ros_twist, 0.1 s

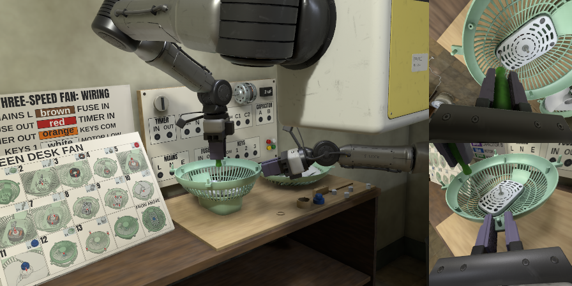R 404 -156 133, 73 63 -26, 65 -76 0, 16. L 465 -24 194, 0 0 -100, 61 -80 0, 19. Base. Camera -314 591 431, 77 -60 -20, -62 -78 -6

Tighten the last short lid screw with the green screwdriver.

right_twist: {linear: {x: 0.000, y: 0.000, z: 0.000}, angular: {x: 0.00, y: 0.00, z: 0.00}}
right_gripper: {position: 0.009}
left_twist: {linear: {x: 0.002, y: -0.007, z: 0.000}, angular: {x: 0.01, y: -0.02, z: -2.25}}
left_gripper: {position: 0.012}
cmd_vel: {linear: {x: 0.000, y: 0.000}, angular: {z: 0.00}}
